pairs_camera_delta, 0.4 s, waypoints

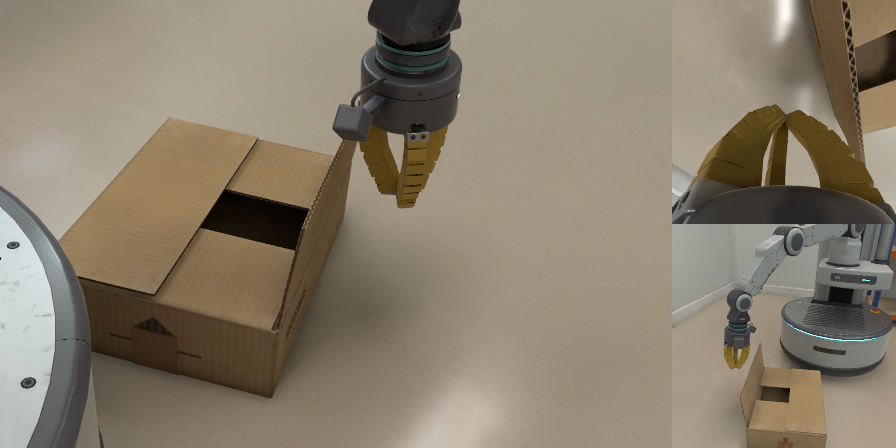R 66 -32 759, 0 76 65, -92 -26 30, 1. Camera 604, 11 -80 -59

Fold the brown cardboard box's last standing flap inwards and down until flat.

position x=-53 y=-13 z=+5 rotation rx=-0.2 ry=+0.0 rz=-0.1 grip=+1
